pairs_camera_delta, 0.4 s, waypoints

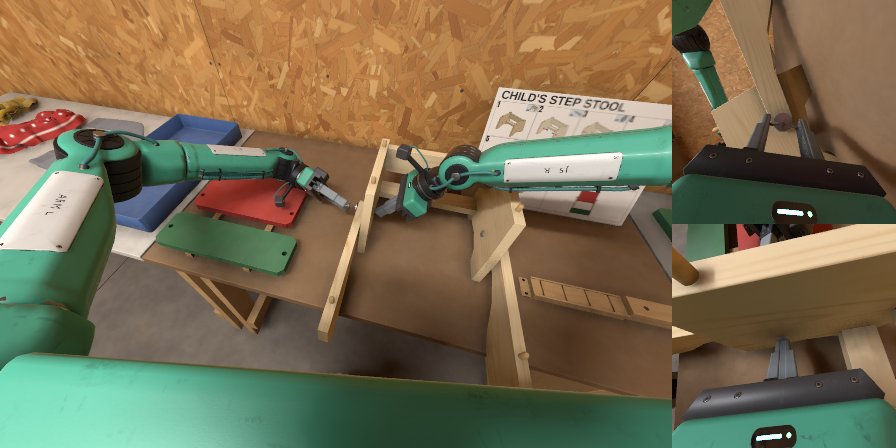R 116 -32 618, -59 36 72, 29 -74 60, 0. L 19 -52 640, 81 55 -21, 16 15 98, 39. Base. Camera 537, 0 -63 -77

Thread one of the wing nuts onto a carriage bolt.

R: position x=+0 y=+0 z=+0 rotation rx=+0.0 ry=-0.1 rz=+0.0 | L: position x=+4 y=+1 z=-1 grip=-10 | base forward=+0 left=+0 turn_left=+0.0
